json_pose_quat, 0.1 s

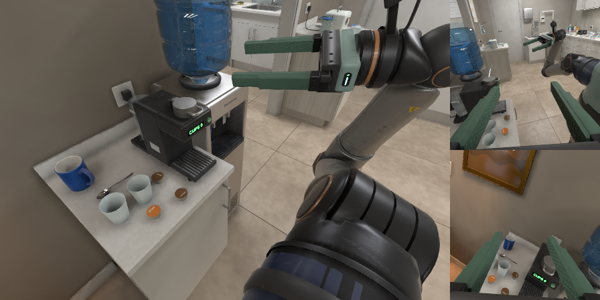R 254 -339 1262, 93 33 -13, 35 -90 24, 70. L 370 79 1293, -20 -97 -16, -98 20 1, 80. Camera 90 -67 1371, 45 -60 -66, -80 -60 0
{"right": {"position": [0.254, -0.339, 1.262], "rotation": [0.031, -0.720, -0.216, -0.659], "gripper": 0.070}, "left": {"position": [0.370, 0.079, 1.293], "rotation": [0.502, 0.484, -0.590, 0.407], "gripper": 0.080}}

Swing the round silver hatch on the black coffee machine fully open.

{"right": {"position": [0.270, -0.354, 1.243], "rotation": [-0.029, -0.718, -0.264, -0.643], "gripper": 0.066}}
